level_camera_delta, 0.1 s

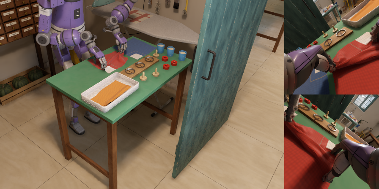R -246 1039 1671, 1 100 0, 79 -1 -62, 80, tips 15 -5 124, 21 89 125, 4 92 125, -13 89 122. L -109 1003 1814, -1 100 0, -79 -1 61, 0, tips 15 -41 126, 22 -53 127, 8 -51 126, -13 -47 122. Base. Camera 1853, 3 61 79, 100 -5 0

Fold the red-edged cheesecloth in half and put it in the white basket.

R499501500500500500490t500509501i500498500m500497500r500499500 L500500500t505455474i496528486m497514492r500500500 B500500500
